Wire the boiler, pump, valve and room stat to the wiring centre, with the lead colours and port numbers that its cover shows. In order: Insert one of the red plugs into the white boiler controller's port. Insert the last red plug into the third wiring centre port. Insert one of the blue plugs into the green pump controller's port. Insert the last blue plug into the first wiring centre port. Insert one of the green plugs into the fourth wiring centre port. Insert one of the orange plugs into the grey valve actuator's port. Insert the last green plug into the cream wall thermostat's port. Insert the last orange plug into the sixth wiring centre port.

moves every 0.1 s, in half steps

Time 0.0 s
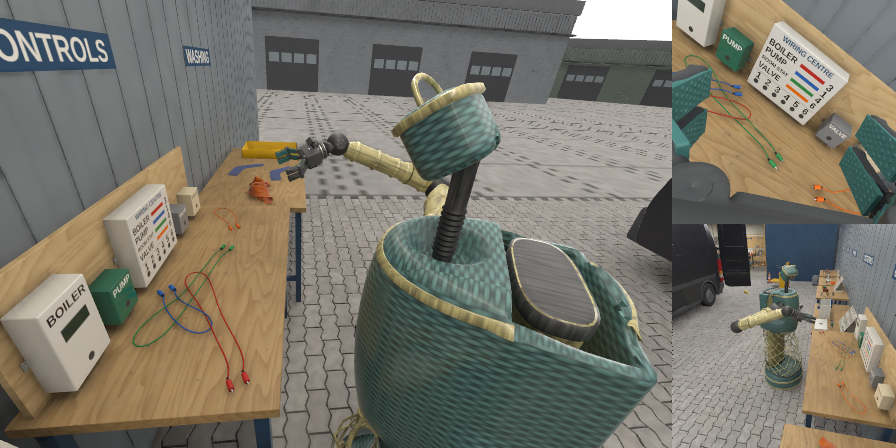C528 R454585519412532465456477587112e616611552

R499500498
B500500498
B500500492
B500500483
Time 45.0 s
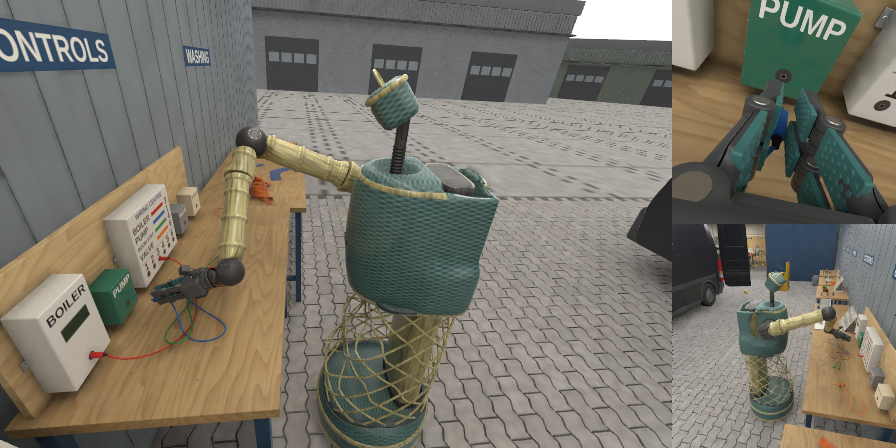C528 R374666430408537490489499599014e426567528

R491512496
hold
hold
hold
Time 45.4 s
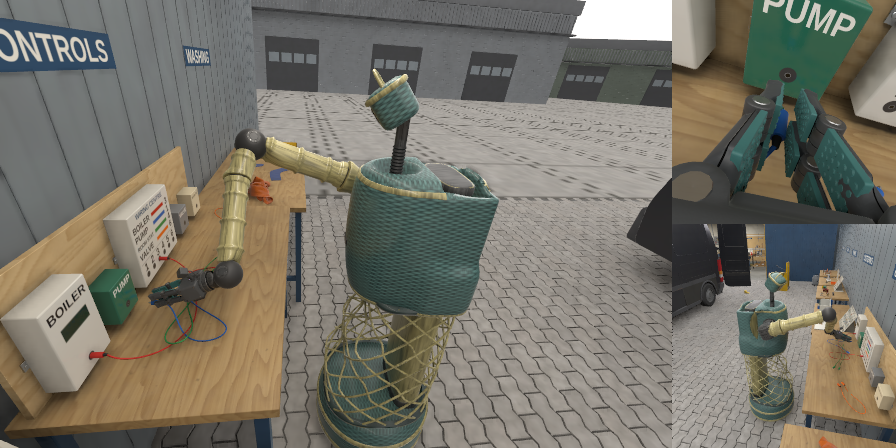C528 R373668430408537489488500599014e425569528

R490500499
R478500499499500498500
R467500496
R463502497
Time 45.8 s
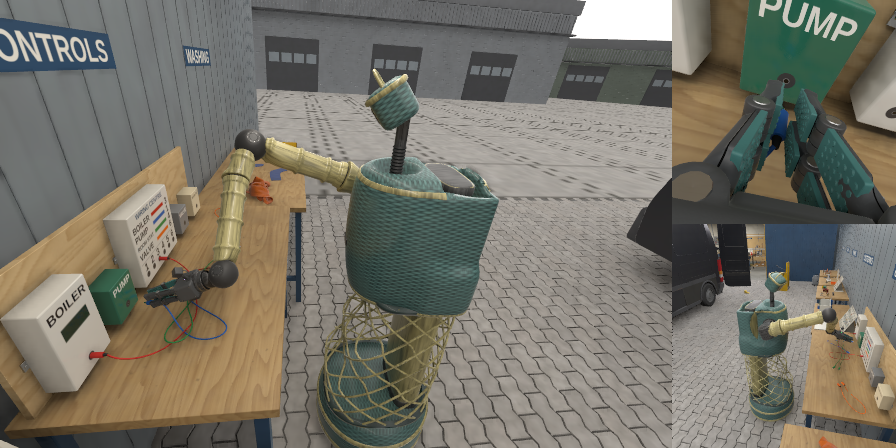C528 R368668429408538489488500599014e425570529

R466502497502498499500
R471500499
R476498498
R482500497
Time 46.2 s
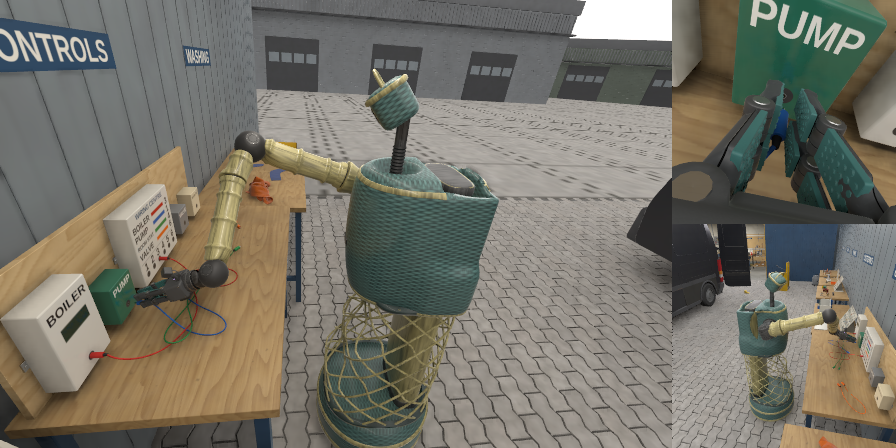C528 R362668429408538489488500599014e424571529

R485500498
R487498498
R490498499
R492500498e501498495
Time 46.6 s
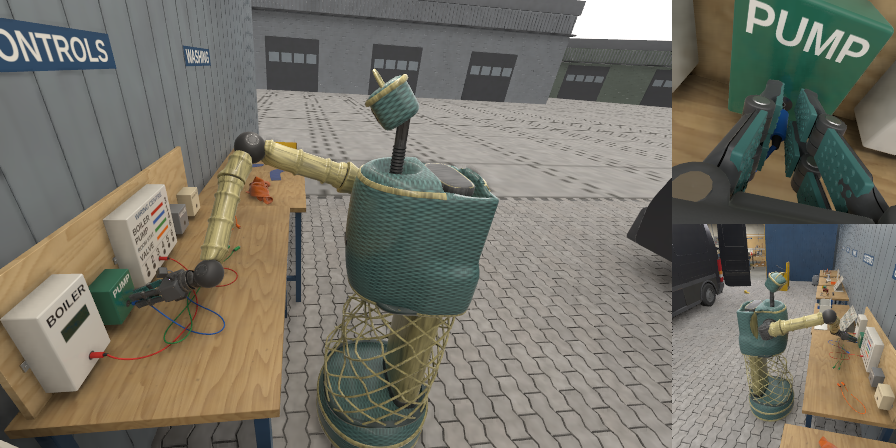C528 R359668428408538488487500599014e424572529

R490500499
R490498499
R488498500
R486500499499500503500
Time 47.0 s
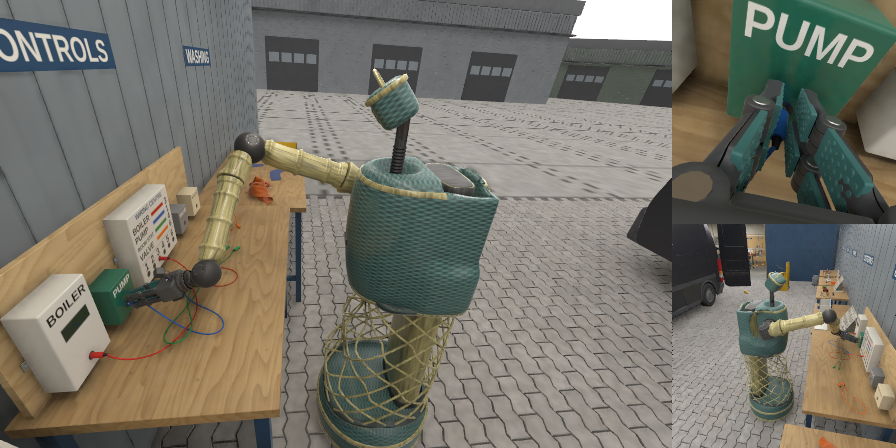C528 R357668428408538488487500599014e424572529

R483500499
R478500499
R478500499499500505500
R480500498
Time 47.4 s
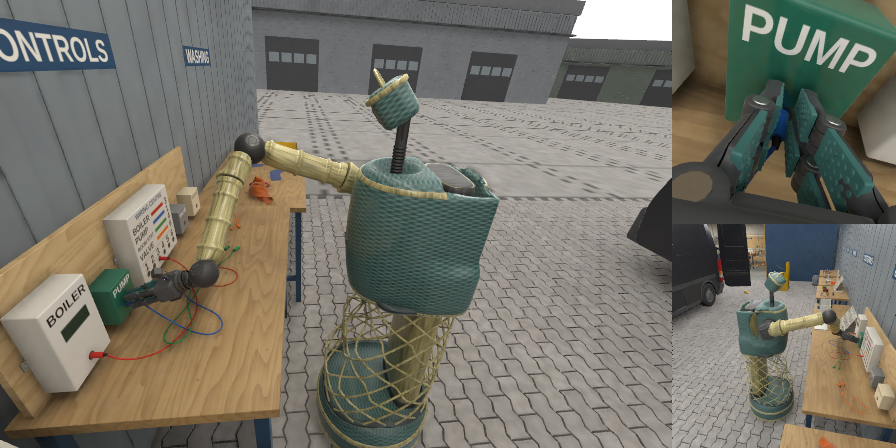C528 R355668428408538488487500599014e424573529

hold
hold
R484500500499500503500
R490500499
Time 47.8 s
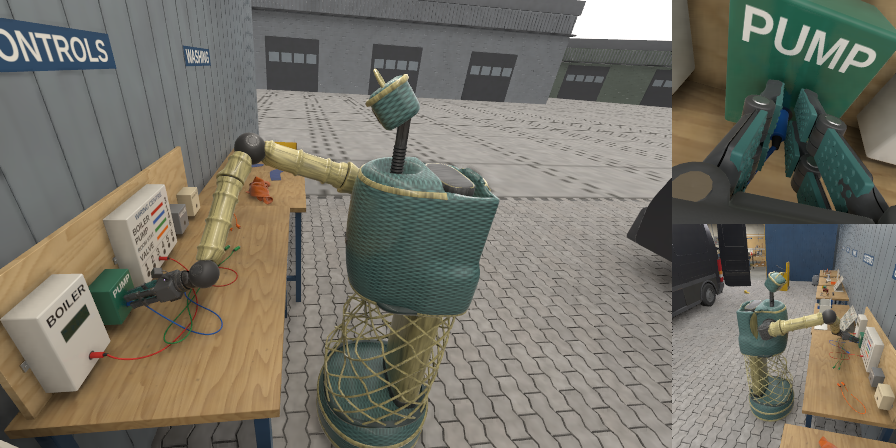C528 R355668428408538488487500599014e424573529

R495500499498500501500
R498500501500502500500
R500500500
R503500501500500500500
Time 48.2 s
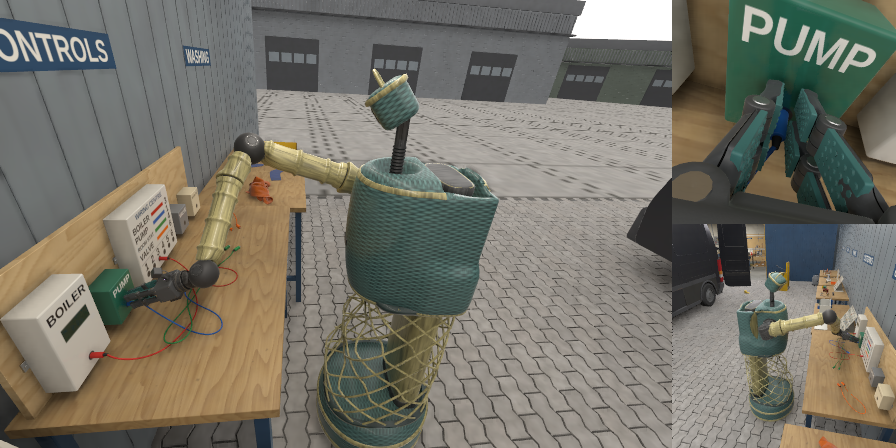C528 R355668428408538488488500599014e424573529

R501500502
hold
hold
R501500502500502500516
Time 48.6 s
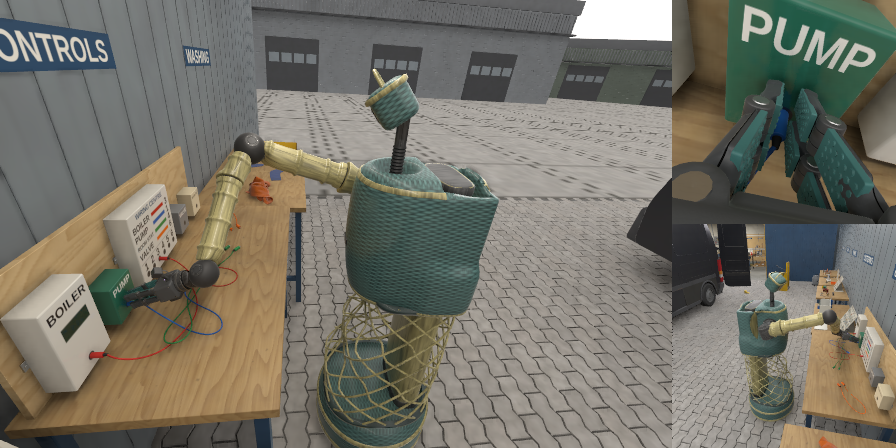C528 R355668428408538488487500599014e424573529

hold
hold
R502498499
R502498496
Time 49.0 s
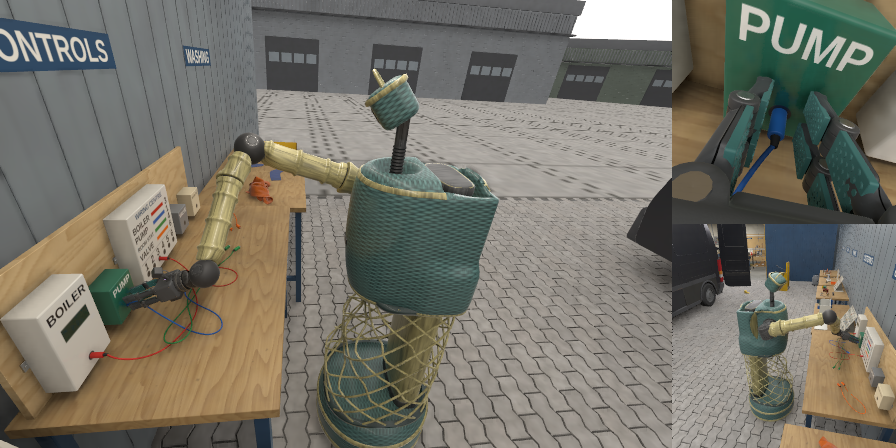C528 R355668428408538488488501599030e424573529

hold
R500500500
hold
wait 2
R512492500
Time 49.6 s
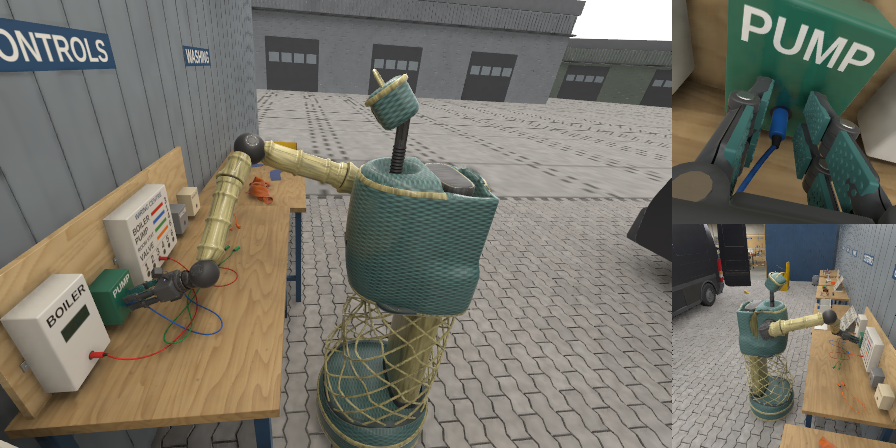C528 R355668428408538489488500599030e424573529

R524482504
R543468514502506499500
R555462525501516497500e516458500
R556466534500524496500
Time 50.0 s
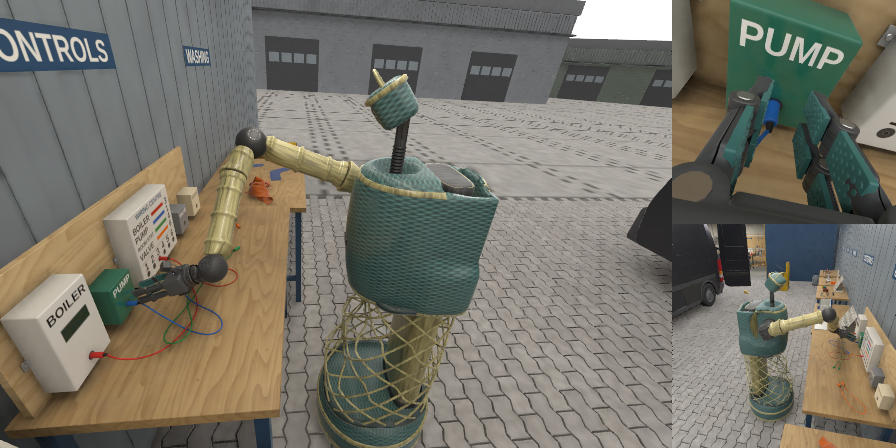C528 R364662431408539493493500600030e426567530

R549474543501530495500
R537486553501534495500
R525496557500536496500
R518506557499538498500
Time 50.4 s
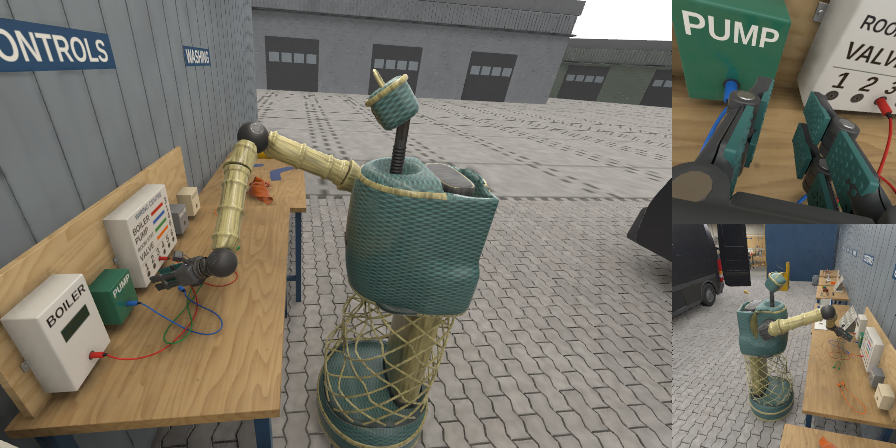C528 R372658442411542515516500599030e427563531

R515514556501536502500
R513524553503534505500
R513530548503532505500e494524478
R511538538503526505500
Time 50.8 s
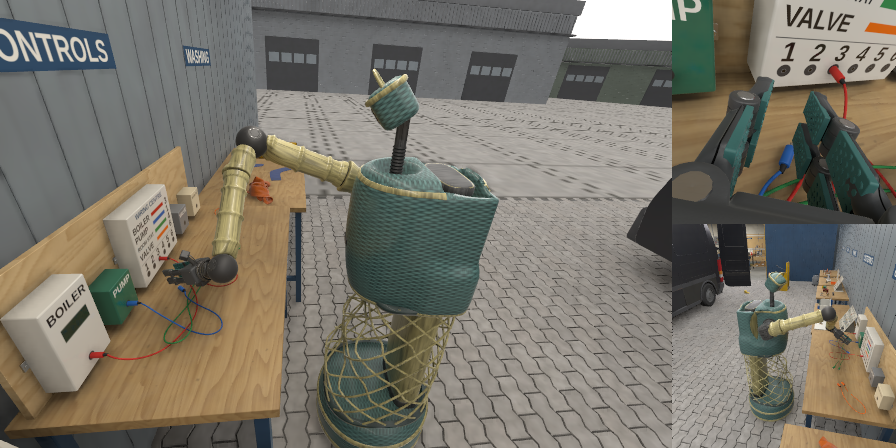C528 R375662452415540534538500593030e426567528

R506542529503522505500
R502536515501514502500
R502524503500508500500
R503510501
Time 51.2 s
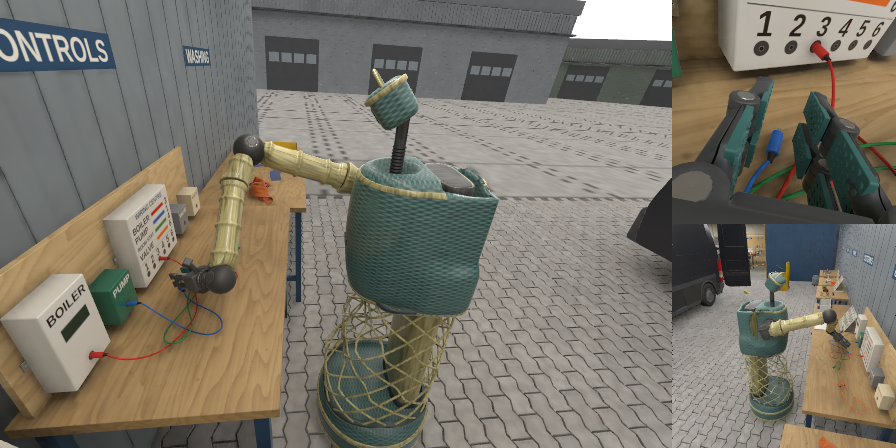C528 R376670457420538546550500586030e424573525

hold
hold
R499500498
hold
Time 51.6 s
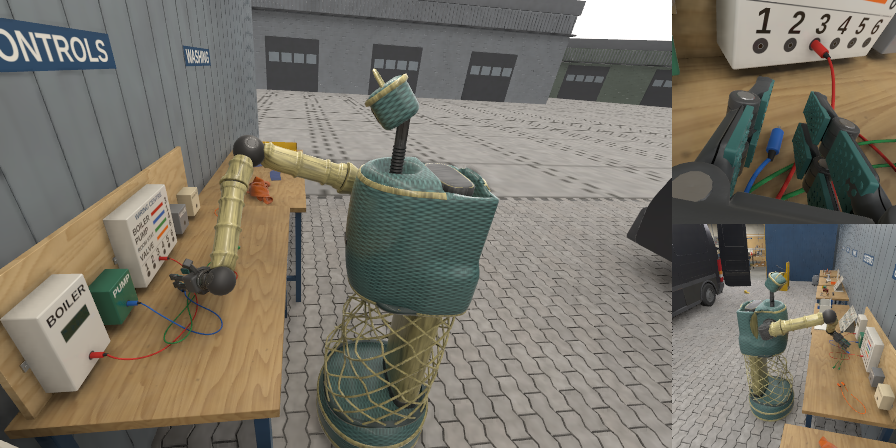C528 R376670457420538547551500586030e424574525

R500504500500502500500
R497512507500504500500
R495522510502508499500
R494530509502512499500
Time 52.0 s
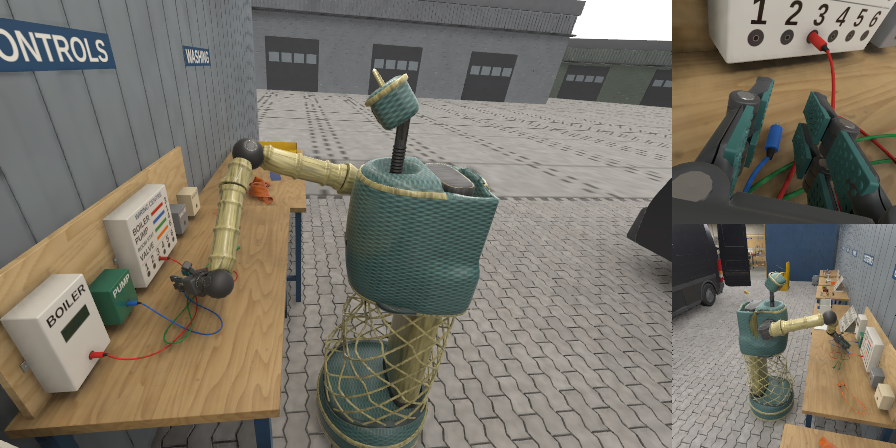C528 R375674459423538551555499584030e423576524

R494532506500512500500
R497530502
R498522501500502500500
R501512502
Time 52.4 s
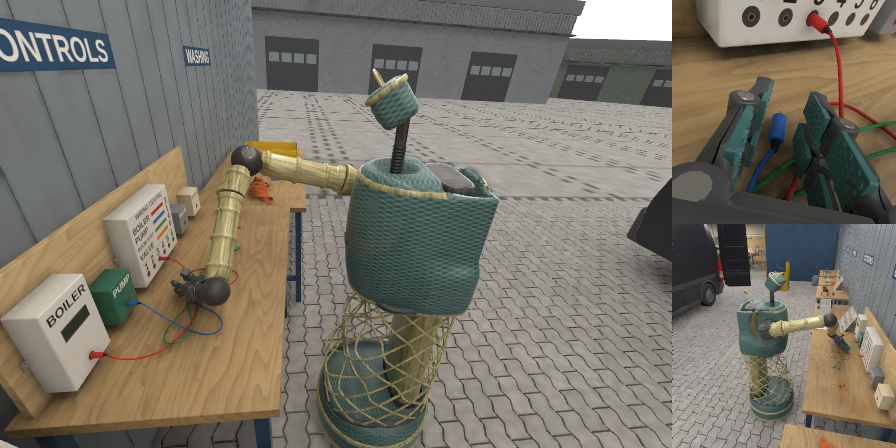C528 R374680459425538554558499581030e422582522

R502508499
hold
R501502497
R501502497499500498470
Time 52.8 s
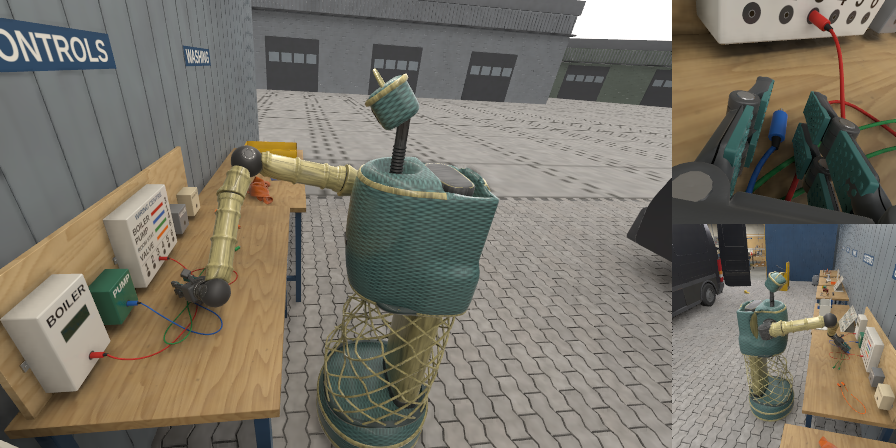C528 R374680459425538554558499581030e422583522

hold
R502502499498500501500
hold
hold
hold
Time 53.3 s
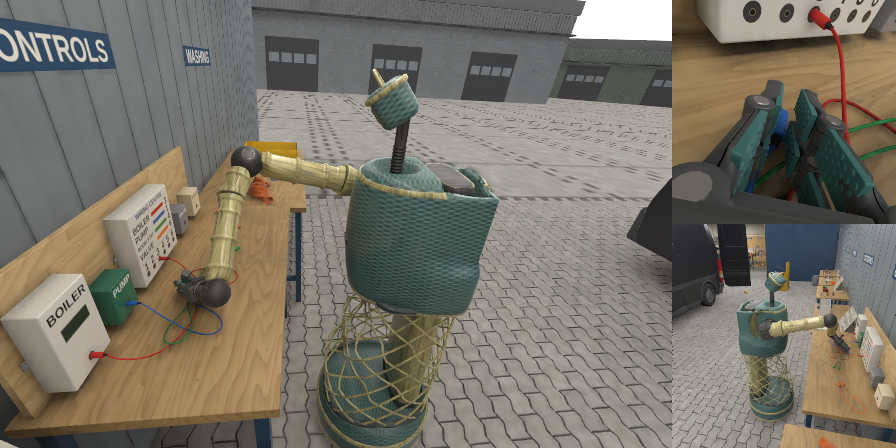C528 R375681459425538554558500581014e422583522

R501484502
R499468503
R499454503500490500500
R502450503500476500500
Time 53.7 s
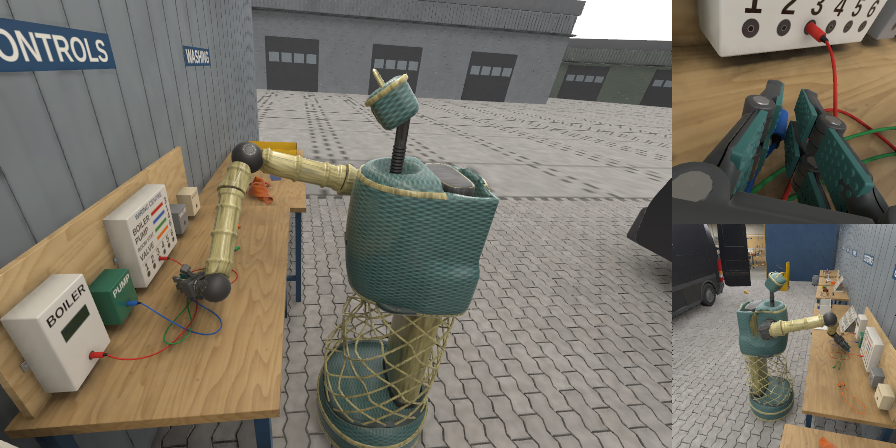C528 R374675459423538552556500583014e423578524

R501450506500468500500
R501456506500464500500
R500462507500464500500
R502466511500464500500
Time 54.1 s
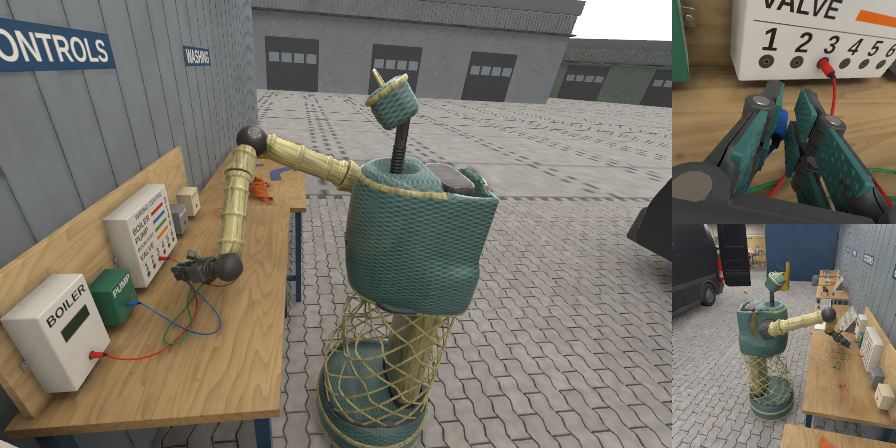C528 R375665460413538530532500595014e425565535

R501472518500462500500e516450565
R498480527500464500500
R489498528500466500500
R481516523500466500500
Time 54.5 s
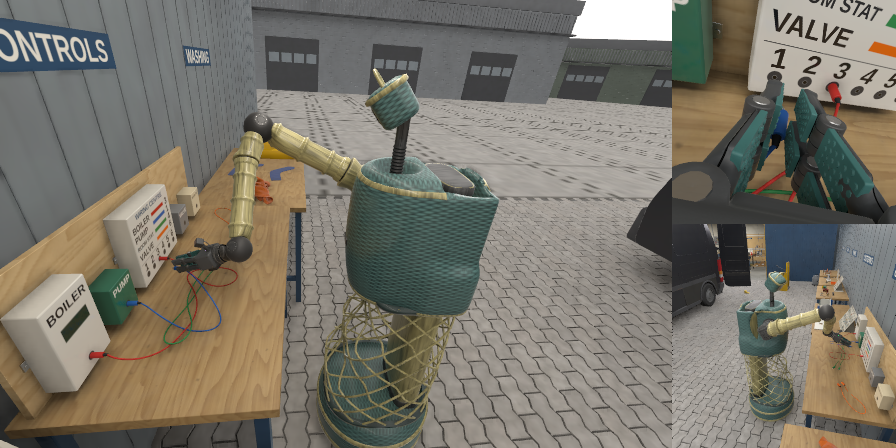C528 R374661465408538505506500600014e428557550

R476526515500470500500
R477526505500476500500
R479522501
R484516500500496500500
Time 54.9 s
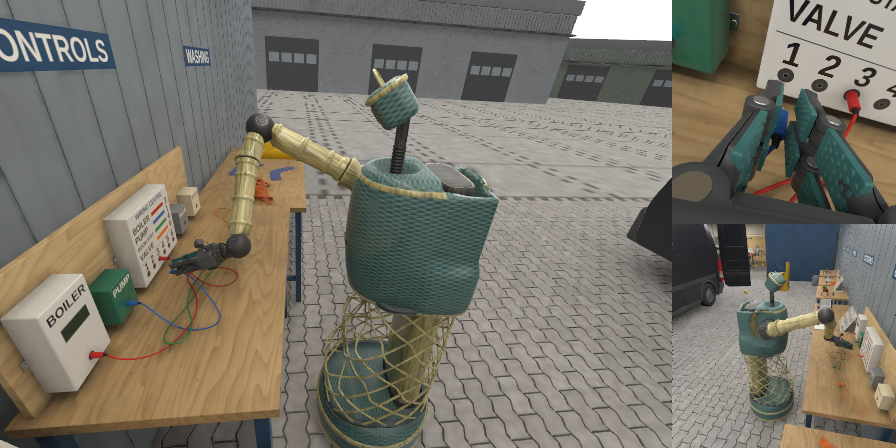C528 R369666467408538489489500599014e427560558

R490510499
R497502499
hold
hold
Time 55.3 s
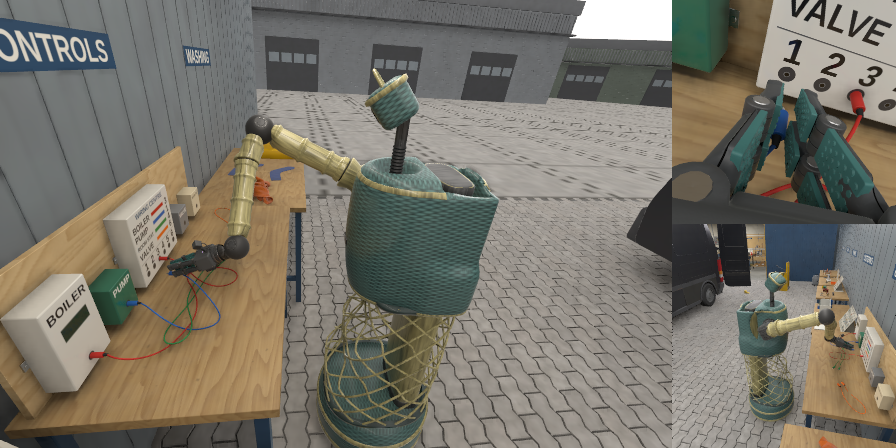C528 R368668467408538489488500599014e427561559

hold
R501500497
hold
R501500497
hold
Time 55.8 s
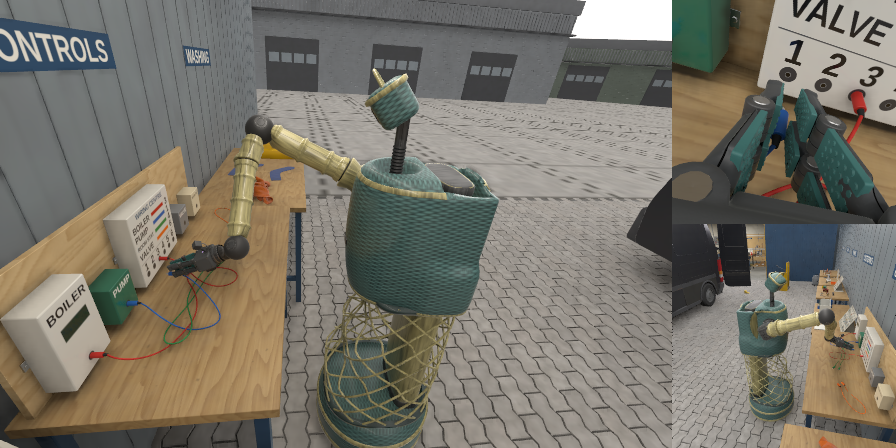C528 R368668467408538489488500599014e427561558

hold
hold
R492500498
R480500498
R468500498499498503500e499504498
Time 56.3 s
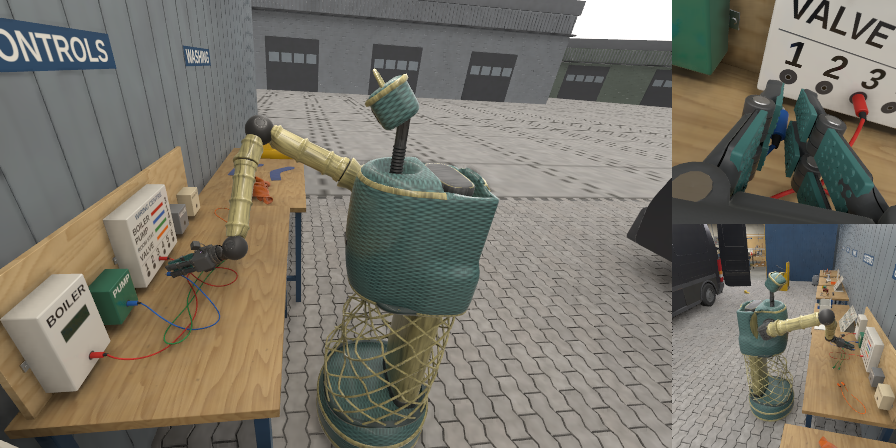C528 R367668466408538489488500599014e427562558

R463500497
R467500496499498503500
R473500498499498503500
R478500499
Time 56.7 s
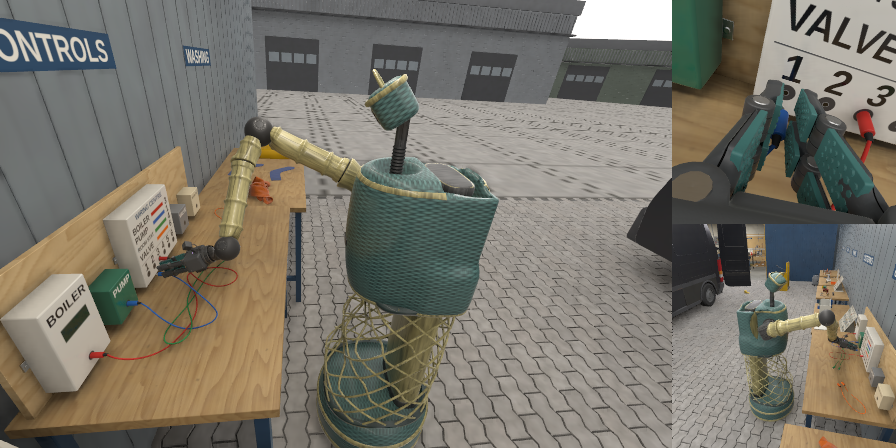C528 R359668466407536487487500599014e426563558

R483500499
R487500498501500502500
R487500498
R487500498
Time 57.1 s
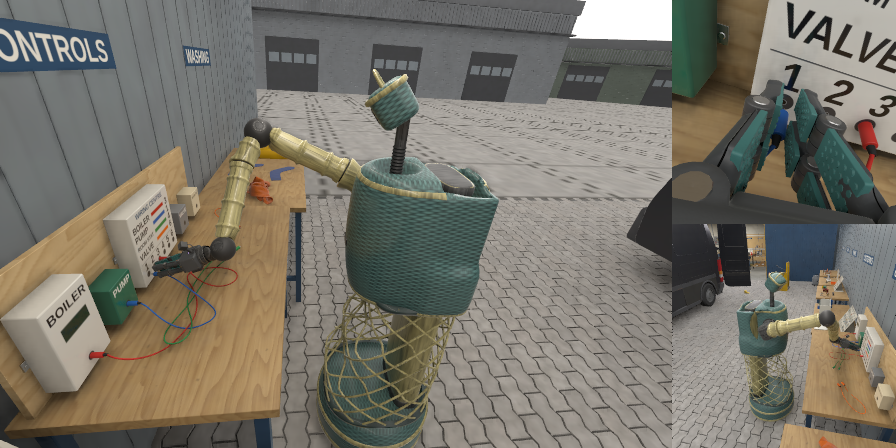C528 R356668466407535488487500599014e426564558

R490500499
R492498498
R492498498
R489500497
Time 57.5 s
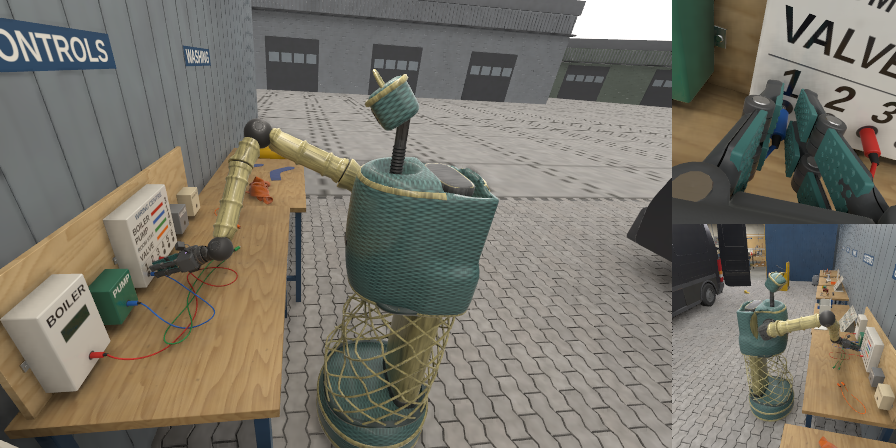C528 R353668465407535487486500599014e425565558

R485500495499500503500
R481500495
R476500496499498505500
R475500497e498506492
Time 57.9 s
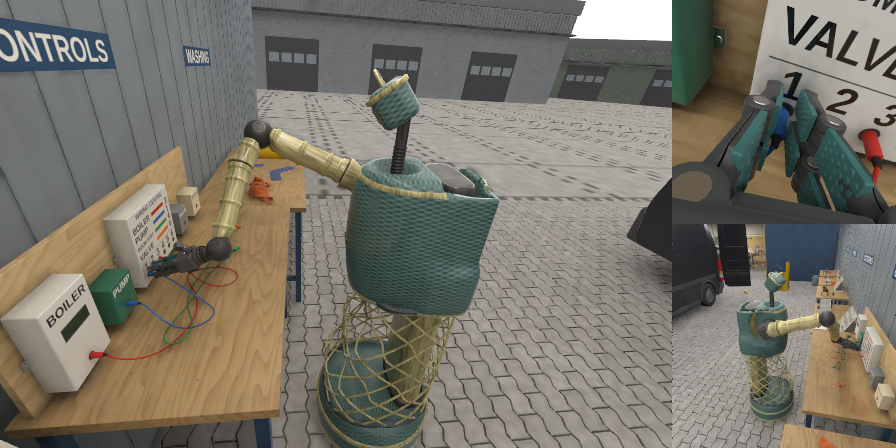C528 R352668465407535487486499599014e425565557

R472500496
hold
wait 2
R476500496
R475500497
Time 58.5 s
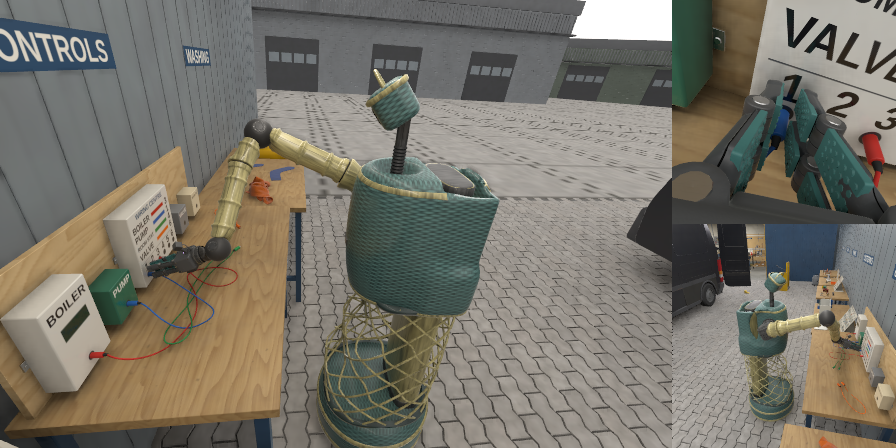C528 R352668465407535487486499599014e425565556

R474500495498500508500
hold
hold
R476500496499500505500
hold
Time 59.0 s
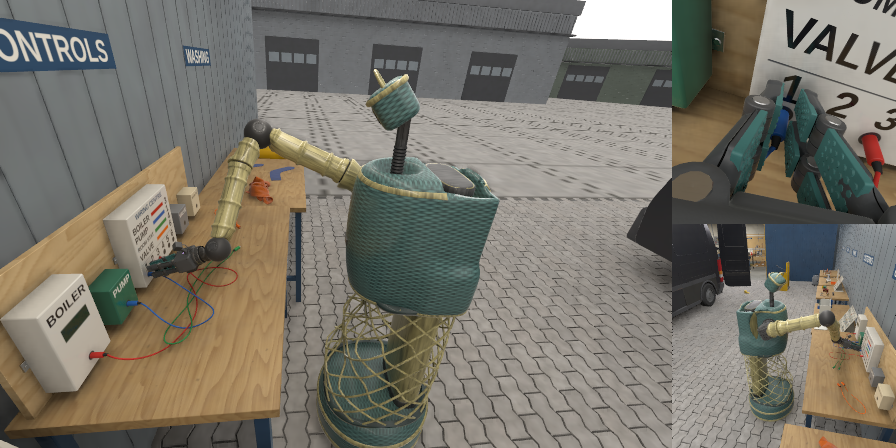C528 R351668465407535488486499599014e425565556

hold
R475500497
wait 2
R480500498499500505500
R487500498499500503500
R493500500
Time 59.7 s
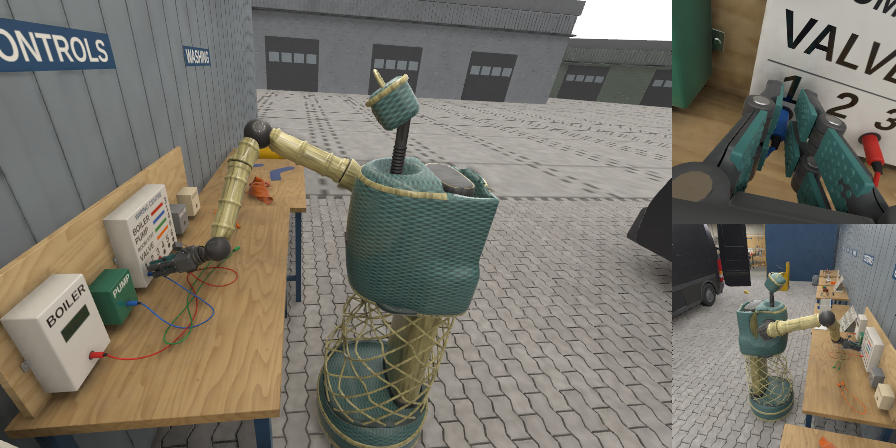C528 R351668465407535487486500599014e425565557

R498500501498500501500
R500500500
R503500501500500500500
hold
hold
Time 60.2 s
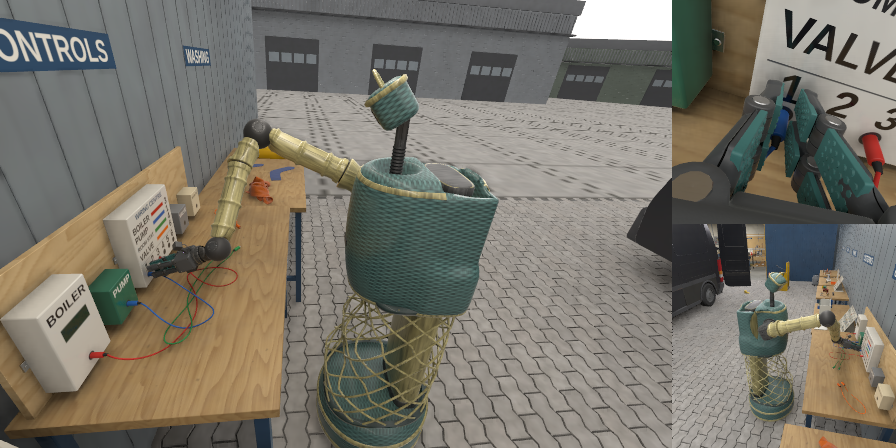C528 R351668465407535487486500599014e425565557

R503500501500500500516
hold
hold
hold
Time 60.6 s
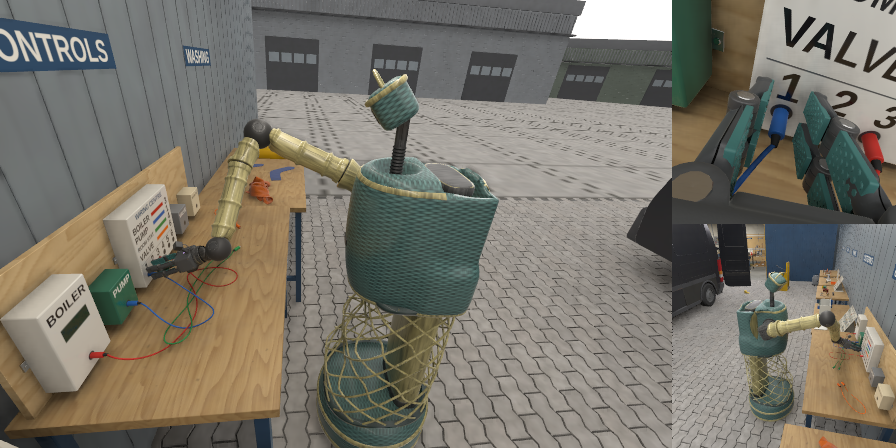C528 R352668465407535487486500599030e425565557

R501500497
hold
hold
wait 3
R501498502
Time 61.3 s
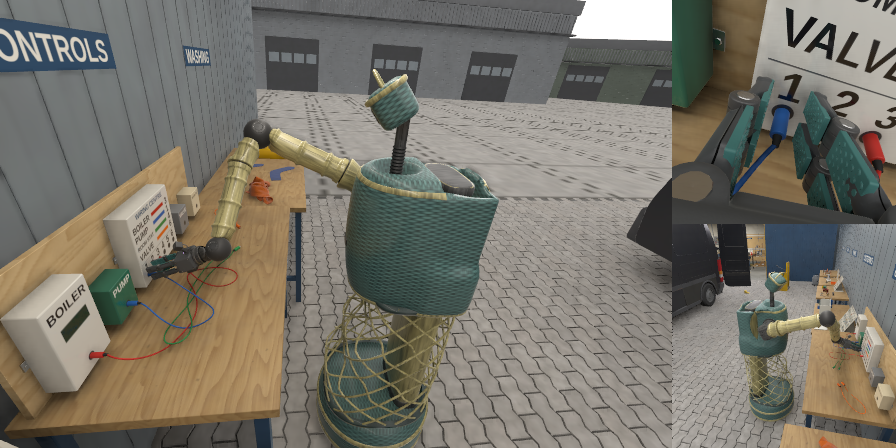C528 R352668465407535487486500599030e425565557

R499498503
hold
hold
hold
R514492503
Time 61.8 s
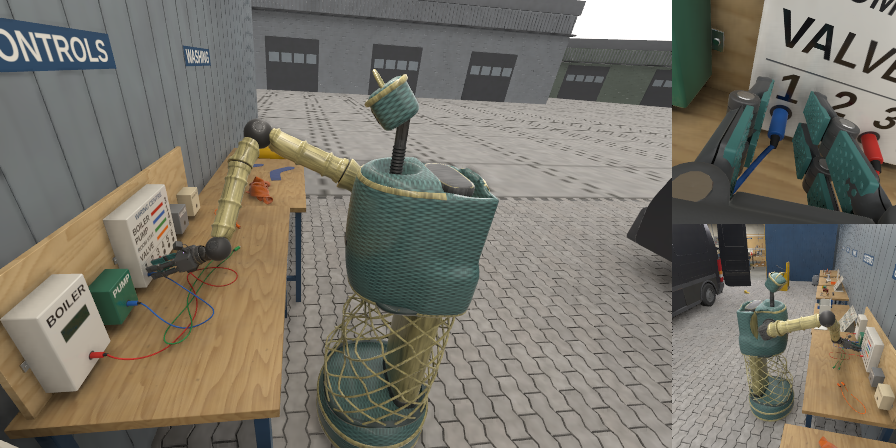C528 R352668465407535487486500599030e425565558

R529480508500502500500
R543470516501512497500
R551468523501522495500e515462491
R549474527501528490500e516464483
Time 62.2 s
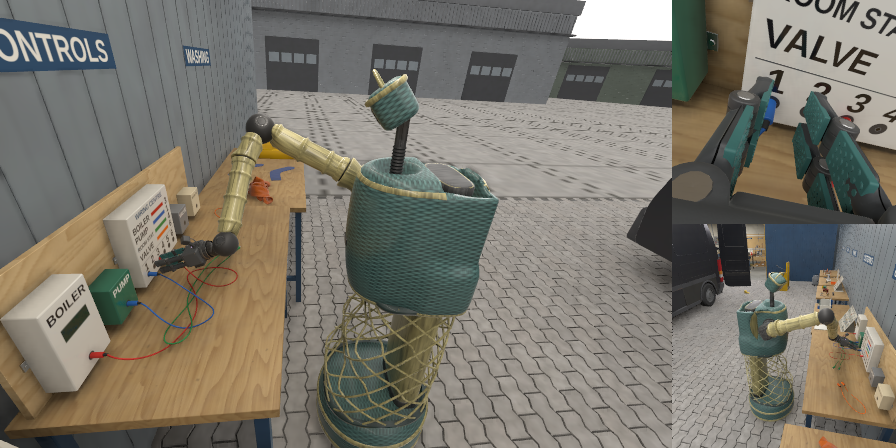C528 R360663469407537495494500600030e428559558

R541480529500532488500
R533486531498536485500
R526490531499536482500
R523492530499534482500
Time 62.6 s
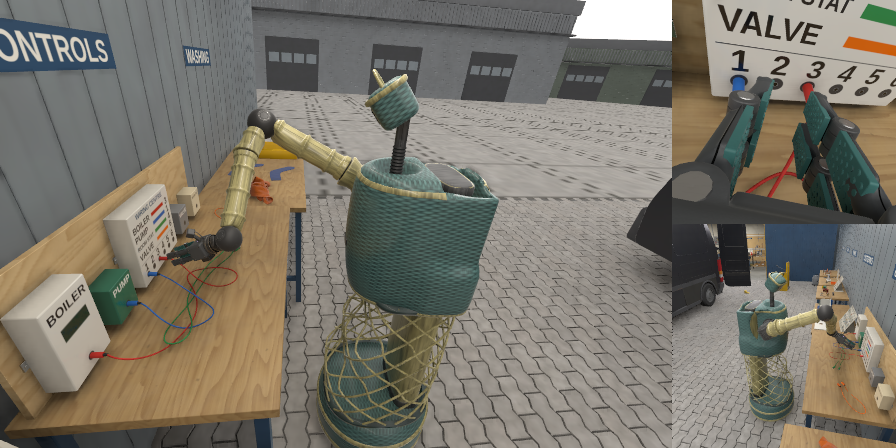C528 R368659476413547517519500598030e430555557

R521492531497534483500
R519494531495534484500
R519496531493536485500
R518498534494536487500
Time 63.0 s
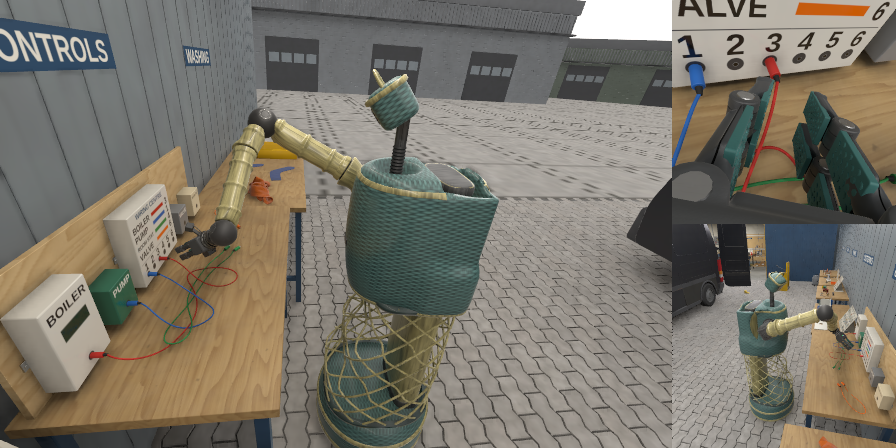C528 R372658482424556533540500592030e430555559

R518498534493536488500
R518500534494536490500
R515500533495536491500
R516502535494536494500
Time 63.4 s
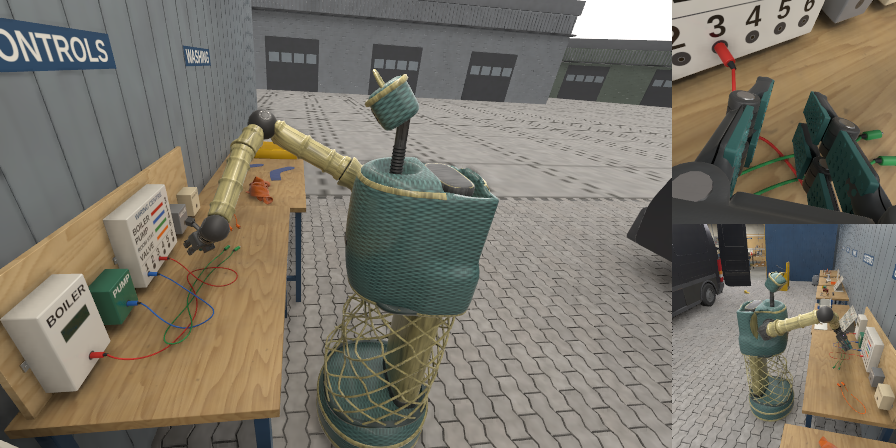C528 R376658490442565550565500576030e429556561

R517502536495538496500
R517502536499538498500
R518502534500536500500
R519502531502536499500
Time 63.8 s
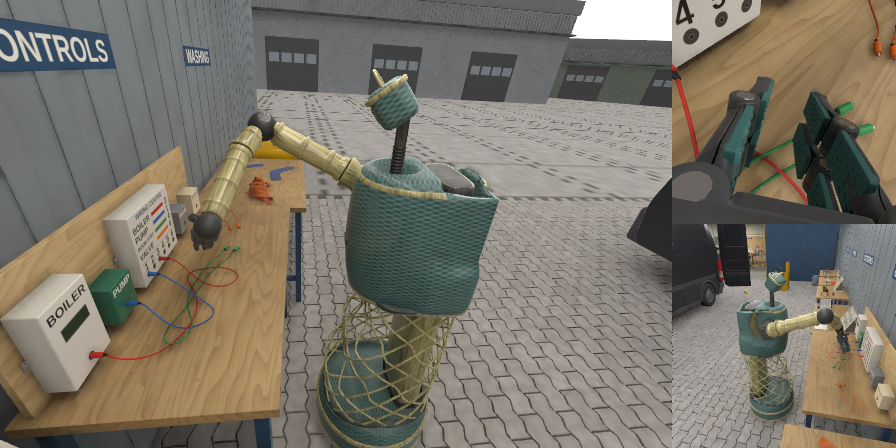C528 R380659498459567562584500555030e428559563

R520502533503538501500e503488482
R520502533507538503500e514464457
R520498530509536504500e520452441
R519500528511534503500e522452433
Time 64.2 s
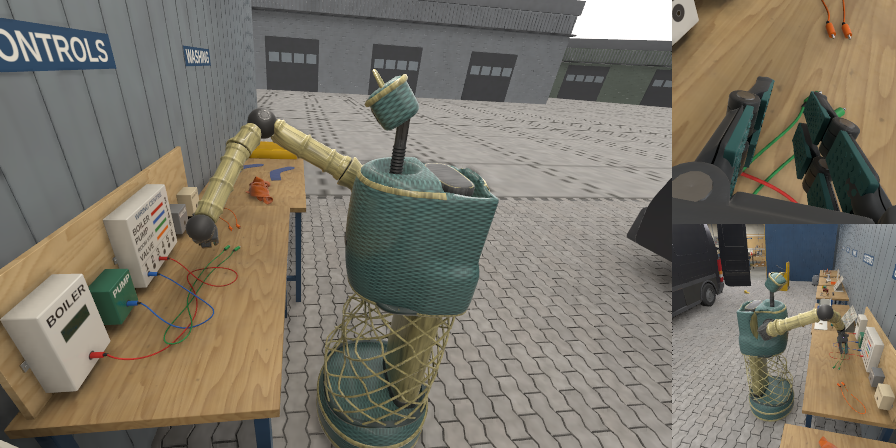C528 R384659505477563574596500529030e431553555

R518502529511534503500e524456427
R518504529513536502500e523464423
R517502527514536501500e521474422
R517504527514534501500e520480420
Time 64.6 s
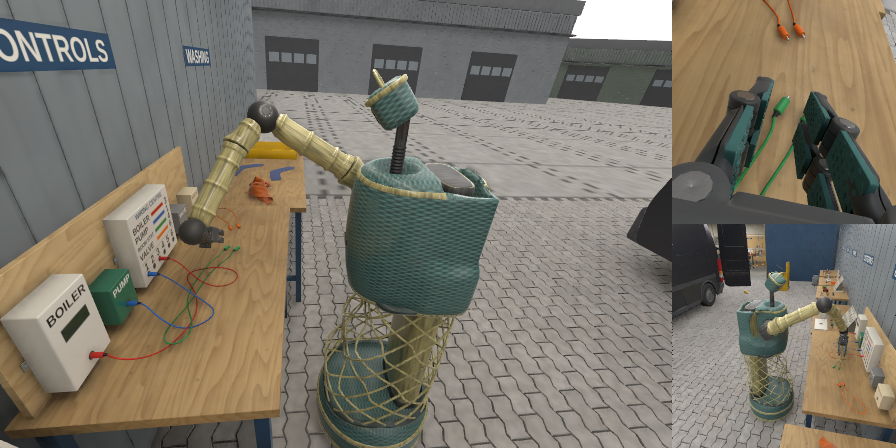C528 R388660512498556583600500503030e435545539

R519508531516532500500e519488419
R519508531515532498500e517498420
R518510529515532498500e512508427
R517514532515532498500e496524458
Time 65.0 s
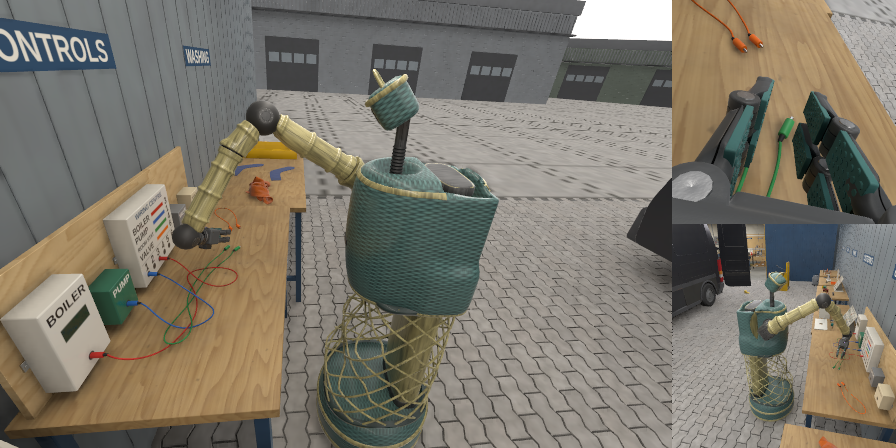C528 R392662519520546587598500478030e439545522

R516522535514532496500e480536494
R514528534510528497500e475538506
R511530526505522497500e484530493
R508526514503516498500e493524481
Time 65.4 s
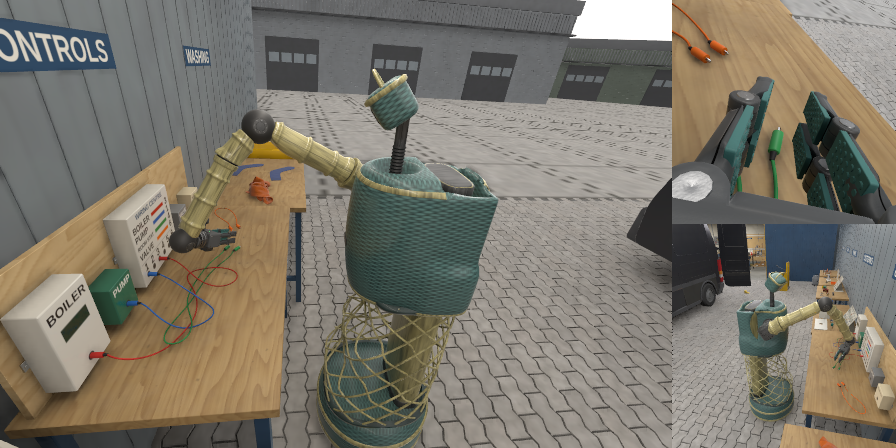C528 R395668526539538584591500458030e435552520

R505520504502510499500e496518479
R501512502e499508487
R499504503500502500500
hold
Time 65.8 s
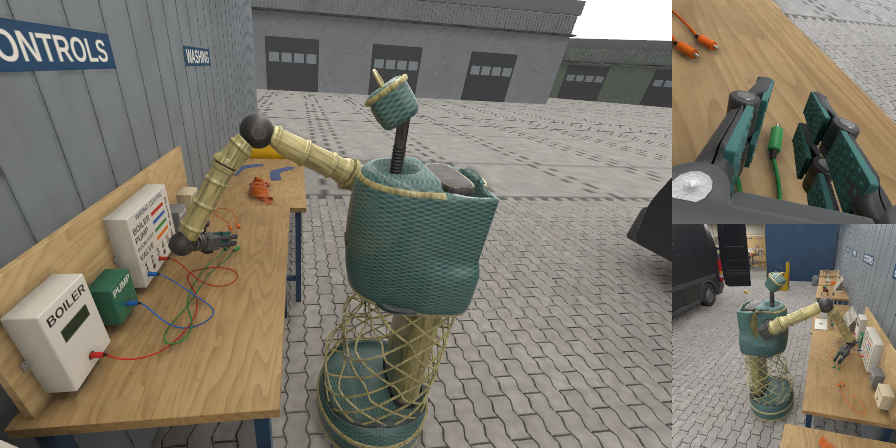C528 R395671527543537582588500453030e434554517

hold
hold
hold
R507506503
R510516505500498500500
